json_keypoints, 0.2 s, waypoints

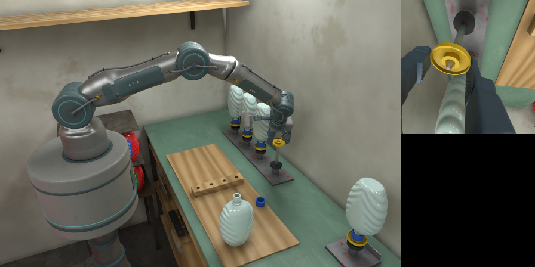R 768 -54 183, 14 42 -90, -95 30 0, 57. Base. Camera 103 -1009 867, 29 82 -49, 93 -36 -5
{"arm": {"points": [751.1, -104.3, 290.8, 804.2, -65.3, 183.5, 731.2, -42.1, 183.1]}, "base": [0.0, 0.0, 0.000]}

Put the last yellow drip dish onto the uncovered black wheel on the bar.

{"arm": {"points": [752.4, -105.1, 246.2, 800.9, -64.6, 138.8, 737.4, -44.3, 138.6]}, "base": [0.1, 0.1, 0.000]}
